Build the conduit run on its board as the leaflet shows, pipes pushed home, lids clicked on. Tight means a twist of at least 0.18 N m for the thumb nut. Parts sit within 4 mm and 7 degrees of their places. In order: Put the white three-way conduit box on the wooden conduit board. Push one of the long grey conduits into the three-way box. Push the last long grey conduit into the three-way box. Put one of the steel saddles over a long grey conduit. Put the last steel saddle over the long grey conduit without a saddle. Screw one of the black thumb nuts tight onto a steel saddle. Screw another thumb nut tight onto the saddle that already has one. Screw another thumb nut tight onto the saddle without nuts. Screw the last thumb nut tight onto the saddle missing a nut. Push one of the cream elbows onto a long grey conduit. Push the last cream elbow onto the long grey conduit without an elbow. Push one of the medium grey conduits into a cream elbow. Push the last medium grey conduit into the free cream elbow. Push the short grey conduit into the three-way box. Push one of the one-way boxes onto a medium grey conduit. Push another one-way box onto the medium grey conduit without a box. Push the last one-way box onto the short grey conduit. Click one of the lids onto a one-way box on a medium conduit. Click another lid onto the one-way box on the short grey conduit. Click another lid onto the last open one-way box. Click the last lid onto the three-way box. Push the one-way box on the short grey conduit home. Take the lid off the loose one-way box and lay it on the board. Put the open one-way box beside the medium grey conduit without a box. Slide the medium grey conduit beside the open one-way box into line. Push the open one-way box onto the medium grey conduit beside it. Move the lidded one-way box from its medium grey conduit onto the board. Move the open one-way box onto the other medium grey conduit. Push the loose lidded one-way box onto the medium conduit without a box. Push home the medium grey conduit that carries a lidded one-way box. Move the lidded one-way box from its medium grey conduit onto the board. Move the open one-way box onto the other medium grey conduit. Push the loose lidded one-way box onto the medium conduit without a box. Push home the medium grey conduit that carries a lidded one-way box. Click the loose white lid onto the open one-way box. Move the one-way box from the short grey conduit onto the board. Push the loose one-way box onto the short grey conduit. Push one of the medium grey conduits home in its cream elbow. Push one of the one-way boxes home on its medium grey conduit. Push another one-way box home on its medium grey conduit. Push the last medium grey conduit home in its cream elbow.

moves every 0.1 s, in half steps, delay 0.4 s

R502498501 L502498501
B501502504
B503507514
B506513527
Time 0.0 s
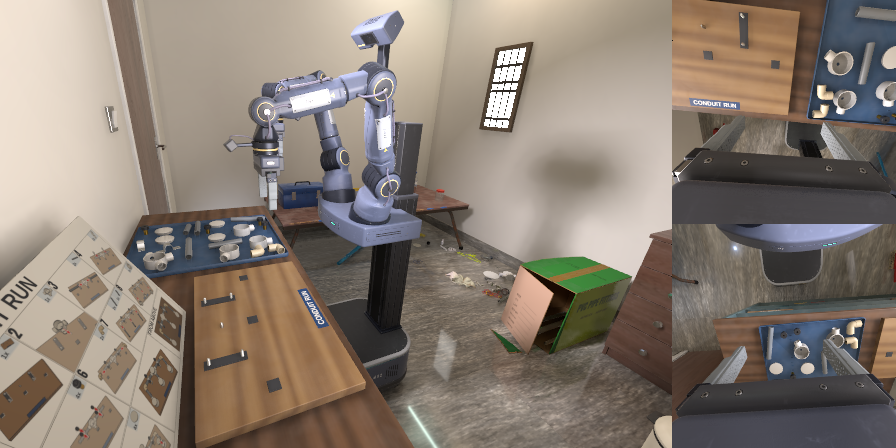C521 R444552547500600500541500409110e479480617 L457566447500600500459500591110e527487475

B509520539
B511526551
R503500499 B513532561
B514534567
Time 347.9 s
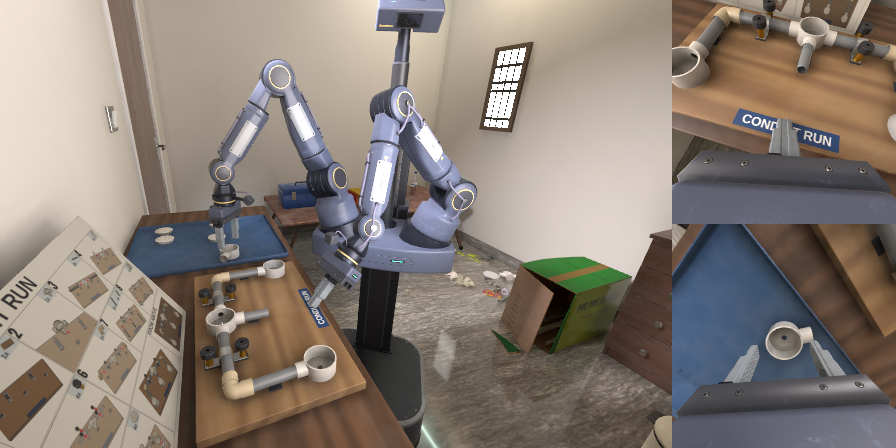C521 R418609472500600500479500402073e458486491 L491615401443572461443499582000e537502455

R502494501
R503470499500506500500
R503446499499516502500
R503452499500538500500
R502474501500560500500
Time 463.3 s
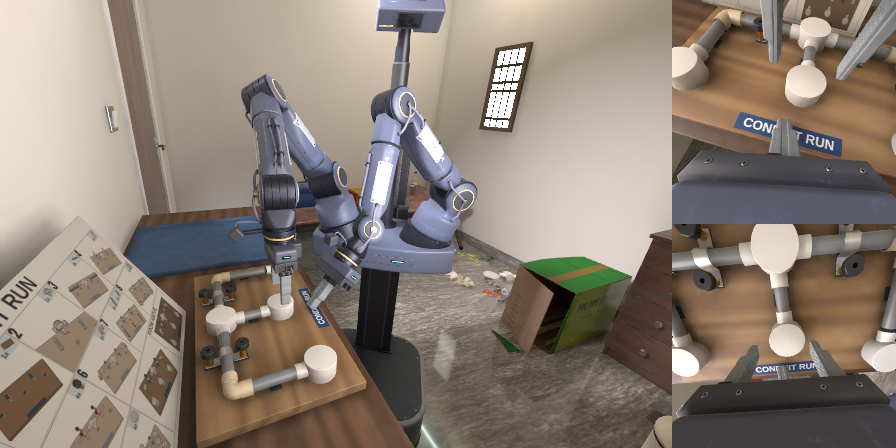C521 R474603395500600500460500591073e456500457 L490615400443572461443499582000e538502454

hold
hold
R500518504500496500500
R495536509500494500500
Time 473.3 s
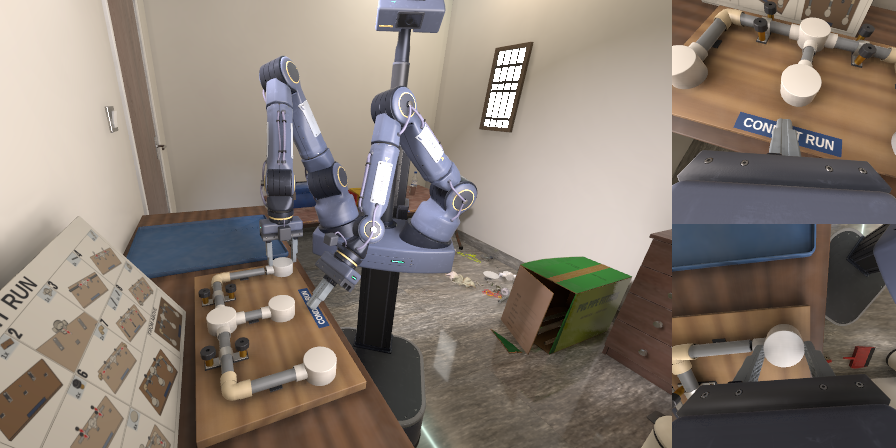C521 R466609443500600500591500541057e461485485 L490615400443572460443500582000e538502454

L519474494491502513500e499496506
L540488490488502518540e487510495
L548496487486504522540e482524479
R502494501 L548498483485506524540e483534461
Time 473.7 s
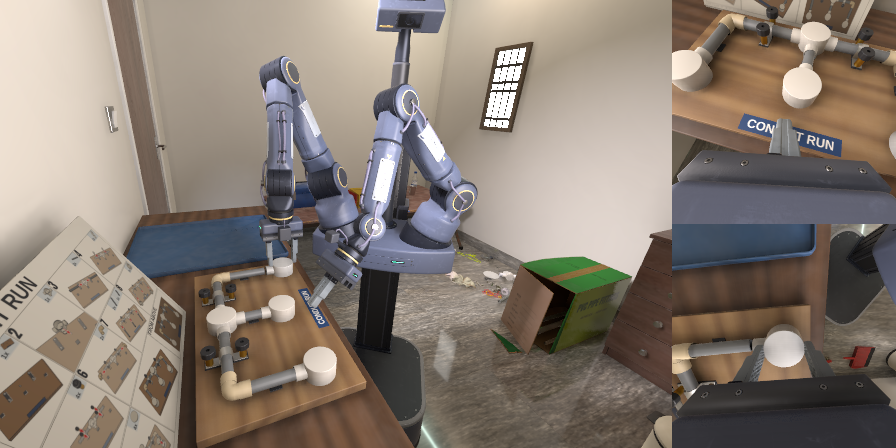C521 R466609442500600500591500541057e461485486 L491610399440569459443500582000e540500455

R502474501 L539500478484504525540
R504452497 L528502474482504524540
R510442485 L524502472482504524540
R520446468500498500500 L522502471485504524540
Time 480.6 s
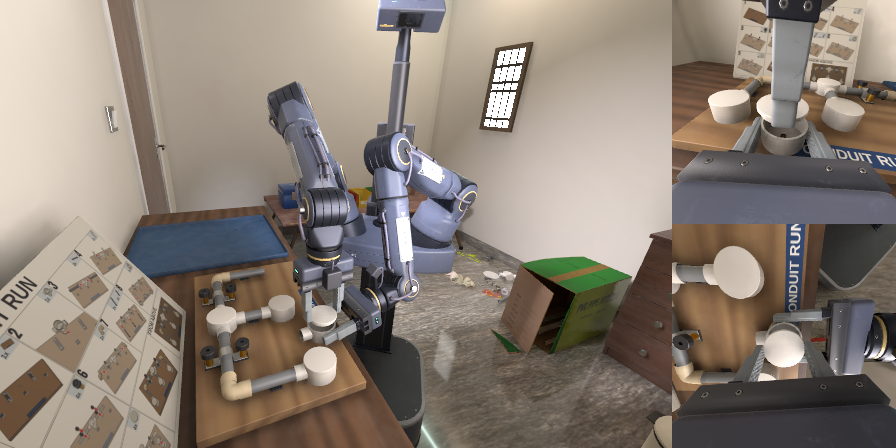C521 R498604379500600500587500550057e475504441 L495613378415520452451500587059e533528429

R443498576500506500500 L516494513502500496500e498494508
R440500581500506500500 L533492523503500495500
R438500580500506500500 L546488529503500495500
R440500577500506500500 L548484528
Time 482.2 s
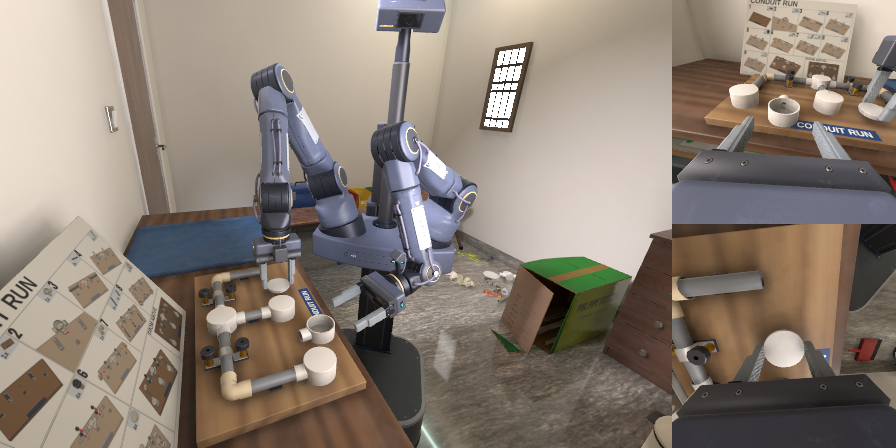C521 R468614418500600499591500541057e459493465 L509609386416524452451500587084e536522429

hold
hold
hold
R502500501500500500511
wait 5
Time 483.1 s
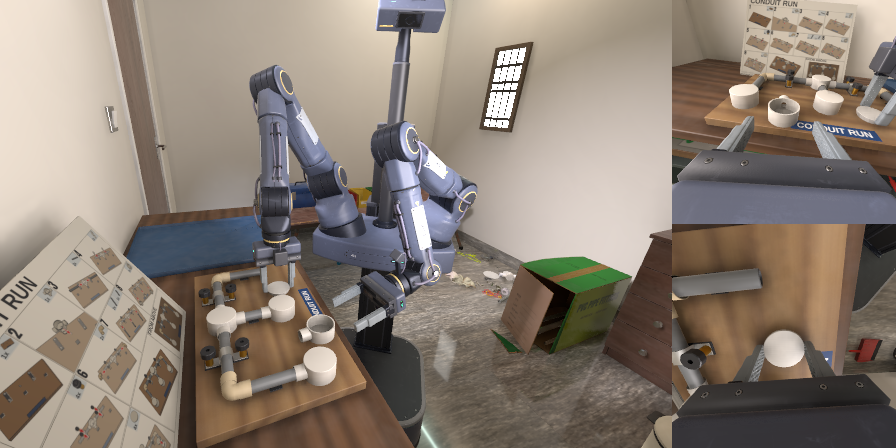C521 R468614418500600500591500541057e459493465 L509609386416524452451500587084e536522429

R502494501
R502468501
R504440497500498500505
R513432489500490500500
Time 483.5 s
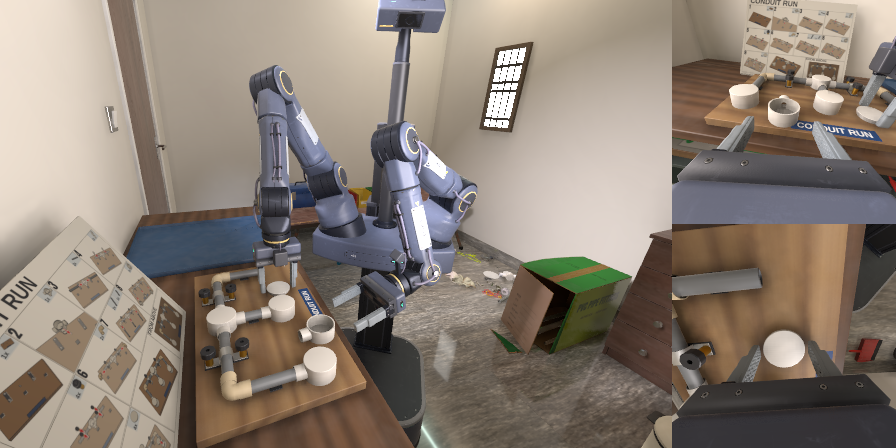C521 R468615418500600500591500541068e459493465 L509609386416524452451500587084e536522429

R525440475500480500500
R535460460500470500500
R542478452500466500500
R543488450500464500500
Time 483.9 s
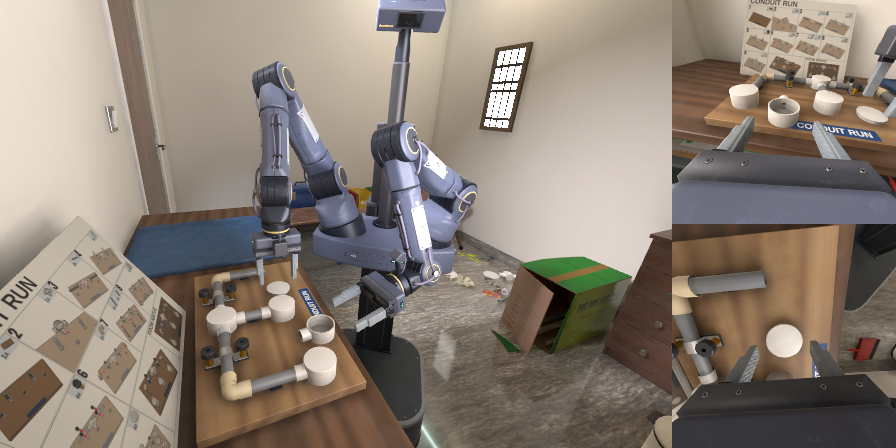C521 R469603416500600499589500545073e460489471 L509609386416523452451500587084e536522429

R546488448500462500500
R546488448499462502500
R546486450499462502500
R544486449500462500500
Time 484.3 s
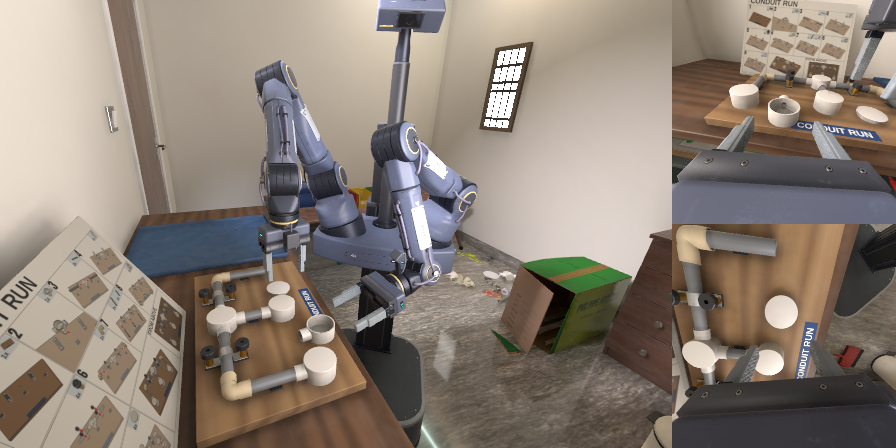C521 R476598407500600500577500564073e462491466 L509609386416524452450500587084e536522429

R544488449500462500500e504526454
R544488449500462500500
R544488449500464500500
R541492454500468500500
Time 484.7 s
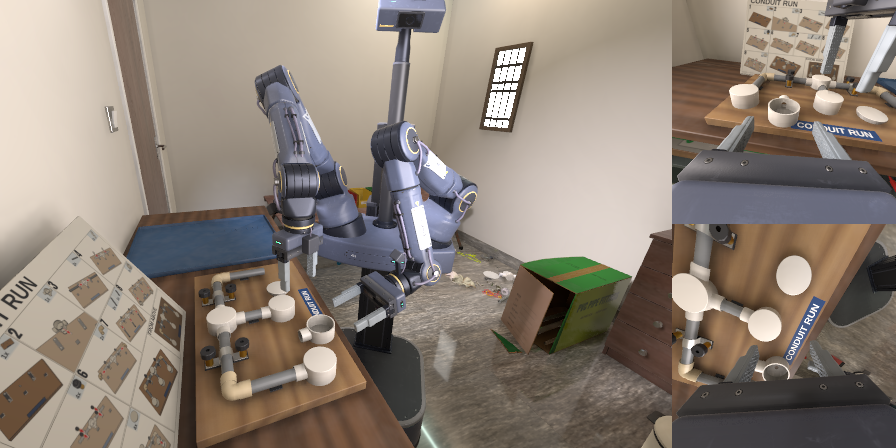C521 R486596395500600500555500583073e464495457 L509609386416524452451500587084e536522430

R536500463498472499500
R522526476498480499500
R512548486499488502500
R506546494
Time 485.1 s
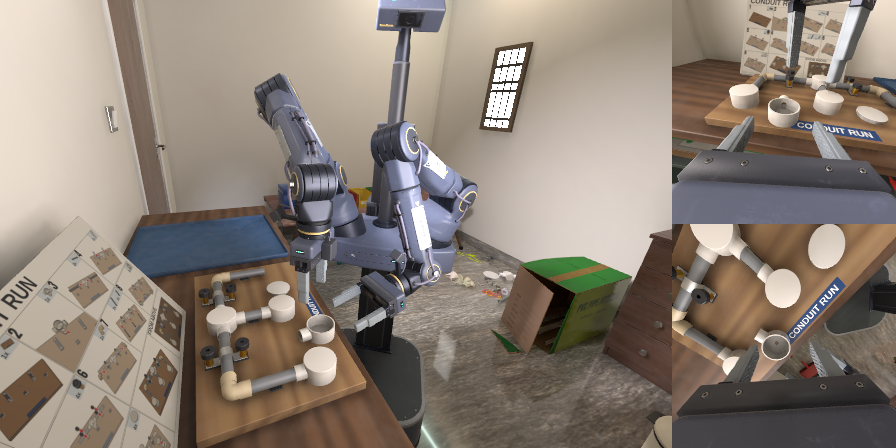C521 R495594383500600501531499595073e466500448 L509609386416524452451500587084e536522429

R503532499
R501518503
R501508503
R501502503
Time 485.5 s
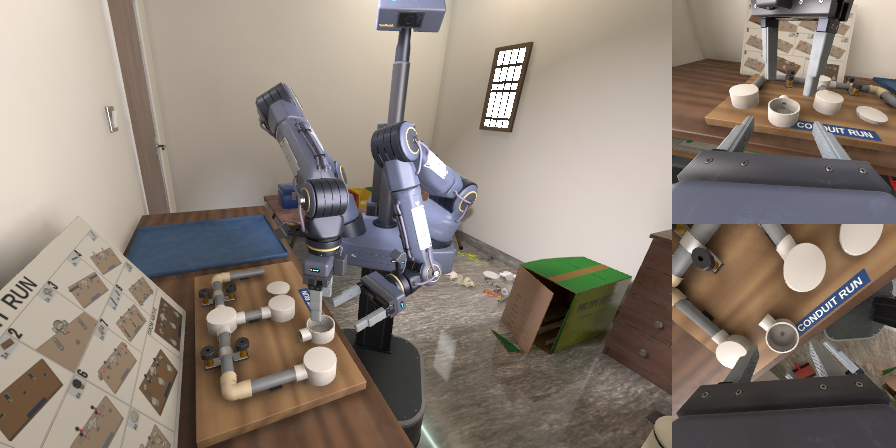C521 R498602379499600500521500598073e468506441 L509609386416524452451500587084e536522429

hold
hold
hold
hold
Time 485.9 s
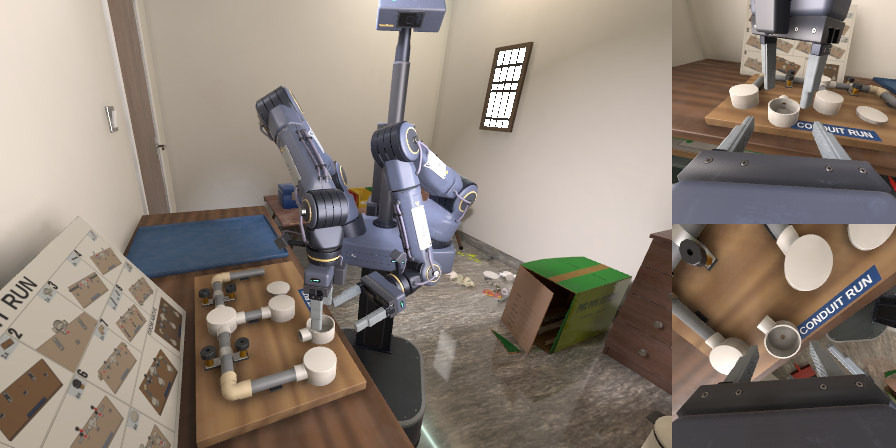C521 R498604379499600500521500598073e468507441 L509609386416524452451500587084e536522429

hold
R501498503
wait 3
R500518500501498498500
R498538499
R498542499500498500500
R499536502
R501524503
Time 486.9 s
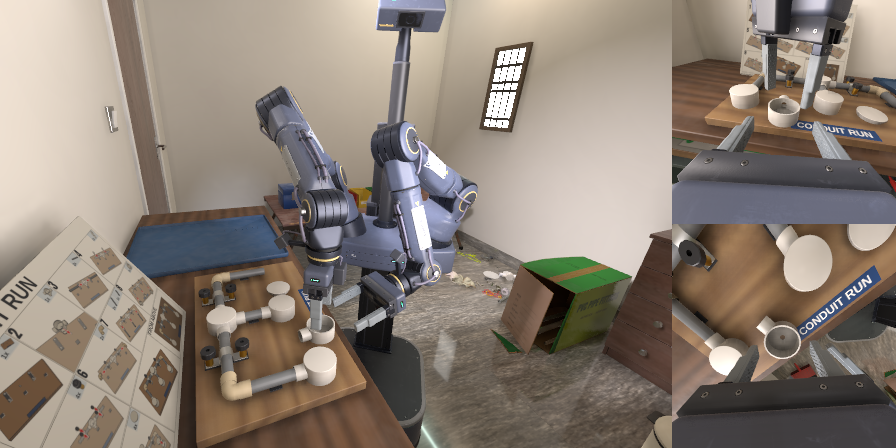C521 R498606379500600500521500598073e468507440 L509609386416523452451500587084e536522429

R501514503
R502506501
hold
R502500501
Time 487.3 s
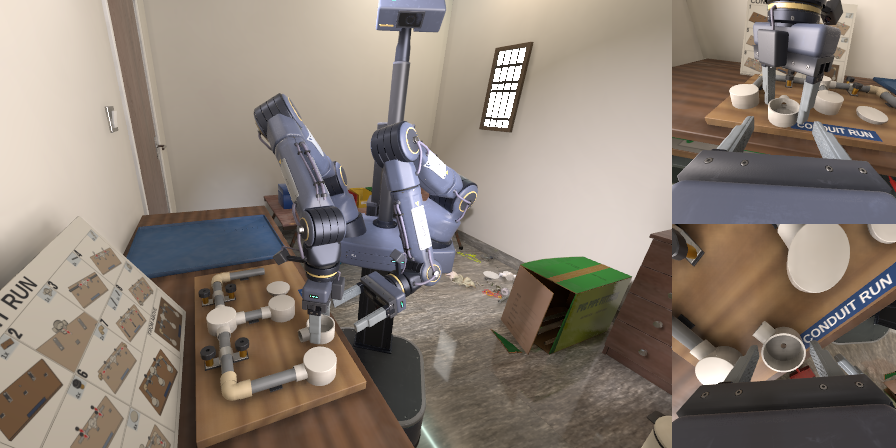C521 R497614379500600500520500598073e468511437 L509609386416524452451500587084e536522429

R501500503500500500460
R501498503500500500460
R501498503500500500460
R502498501498500499460
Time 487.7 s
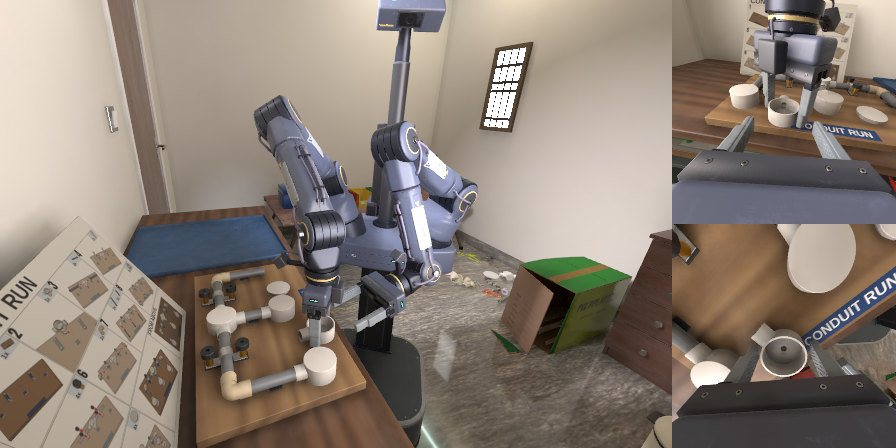C521 R497615379500600500520500598073e468511437 L509609386416524452451500587084e536522429

R502498501498500499490
R502498501500500500490
R502498501500500500490
hold
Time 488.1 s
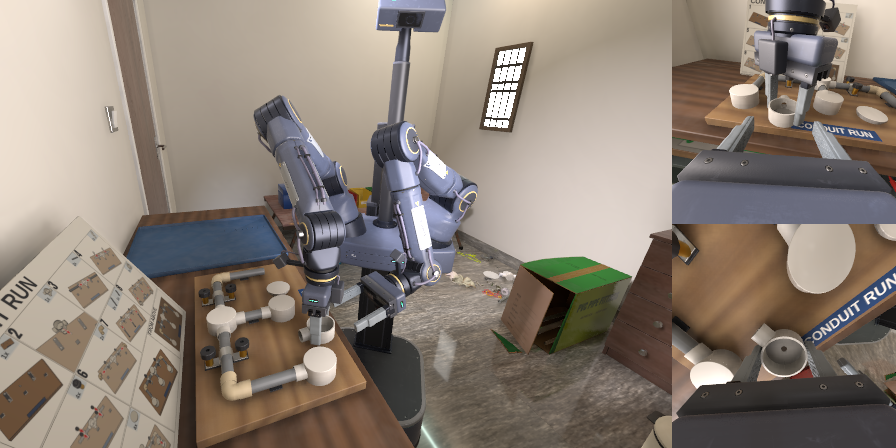C521 R497615379500600500520500598060e468511437 L509609386416524452451500587084e536522429

hold
hold
hold
R501474503
R500448504
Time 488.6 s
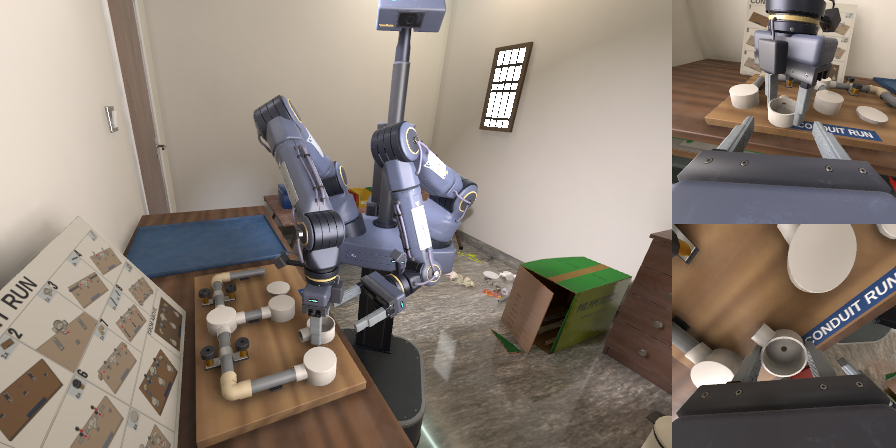C521 R497615379501600500520500598059e468511437 L509609386416524452451500587084e536522429

R494438515
R487444532
R474462556500504500500
R463482577
R457496588502504501500
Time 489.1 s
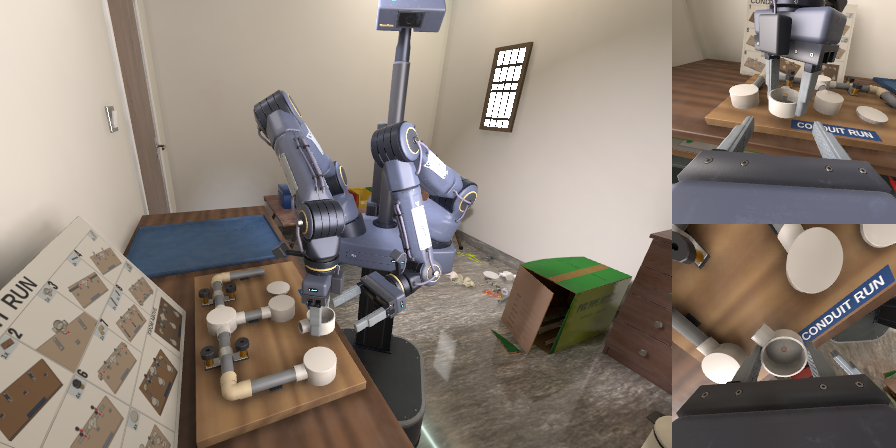C521 R496606380501600500520500598059e467507441 L509609386416523452451500587084e536522429

R457498593502504501500 L501498503501498498460
R457498593500506500500 L494498511506498494460e492484523
R456498594 L486498517509498487460
R456498594502504501500 L480498521513496480500
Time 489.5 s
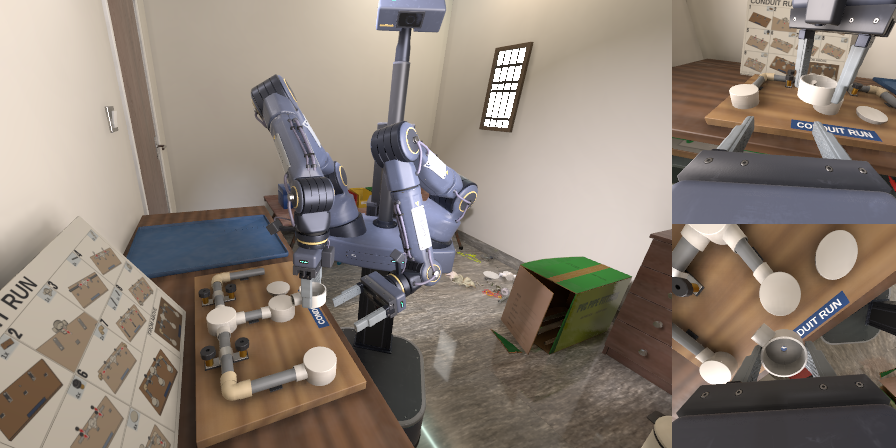C521 R488602398500600500523500597059e462498454 L509609386416524452450500587084e536522429

R456498590502504501500 L479498523515496476460
R456498590502504501500 L478498524515496476460
R457500593500506500500 L478498524515496476460
R459500587 L479498527517496477460
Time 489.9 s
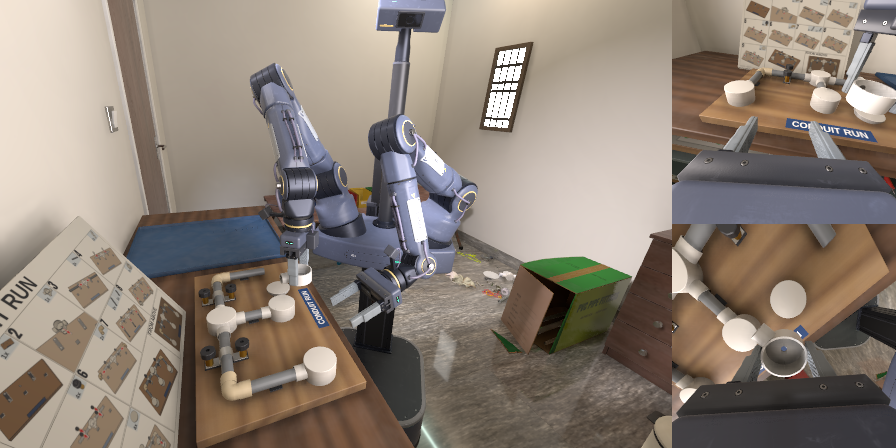C521 R480601416500600500526500597059e459490471 L506609389419534452449499586059e535515437

R464502578502504501500 L479498527518496476467
R475516555 L479498527516496475500
R486530529 L481498526515496476500
R494532511 L482498524514496478500
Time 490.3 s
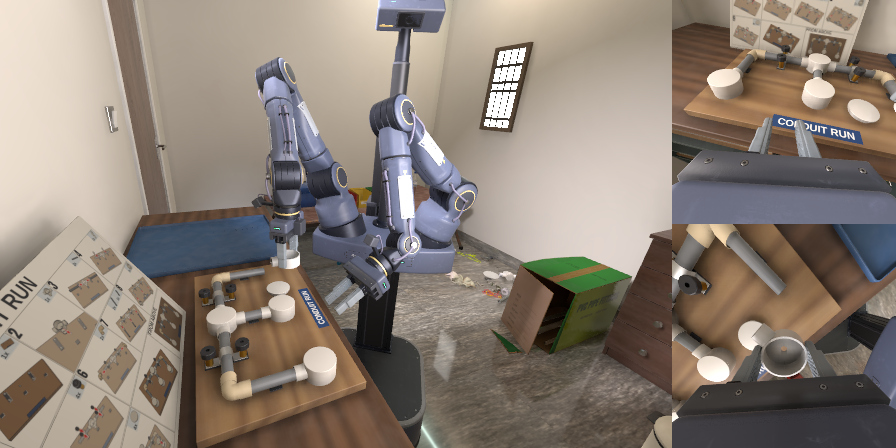C521 R469602438500600500529500596059e459485488 L501609395430556455446499584011e537505449

R499522502 L482498520513496480500
R502512501 L475508509510496485500
R502504501 L470520497507498492500
L475526496503500495500
